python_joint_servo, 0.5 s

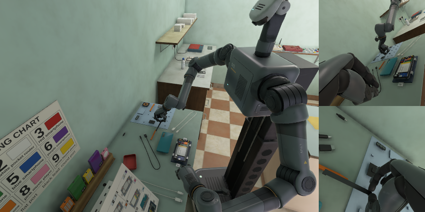R joints 31 57 -74 108 19 -75 108, 487 -225 861, -14 4 -99, 82 -56 -13, 0, tips 17 35 108, 25 55 109, 6 45 65, -13 42 58. L joints -12 35 12 90 -81 84 93, 408 284 981, 7 -43 -90, -34 84 -43, 0, tips 16 -41 123, 24 -52 125, 6 -51 124, -13 -52 121. Torso joints 797. Base. Camera 530 687 1687, -3 -80 -60, -100 6 -3
right.servo_j([0.546, 0.992, -1.290, 1.893, 0.331, -1.309, 1.880])
right.gripper.move(0.000)
right.move_thumb(0.017, 0.035, 0.108)
right.move_index(0.025, 0.055, 0.109)
right.move_middle(0.006, 0.045, 0.065)
right.move_ring(-0.013, 0.042, 0.058)
left.servo_j([-0.207, 0.603, 0.205, 1.569, -1.412, 1.473, 1.626])
left.gripper.move(0.000)
left.move_thumb(0.016, -0.041, 0.123)
left.move_index(0.024, -0.052, 0.125)
left.move_middle(0.006, -0.051, 0.124)
left.move_ring(-0.013, -0.052, 0.121)
torso.move(0.797)
base.move(0.000, 0.000, 0.000)

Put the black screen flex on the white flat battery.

right.servo_j([0.521, 0.800, -1.378, 2.000, 0.234, -1.568, 2.022])
right.move_thumb(0.018, 0.039, 0.105)
right.move_index(0.025, 0.051, 0.107)
right.move_ring(-0.013, 0.041, 0.059)
left.servo_j([-0.207, 0.603, 0.206, 1.570, -1.411, 1.473, 1.627])
left.move_thumb(0.016, -0.043, 0.122)
left.move_index(0.024, -0.050, 0.124)
left.move_middle(0.006, -0.050, 0.124)
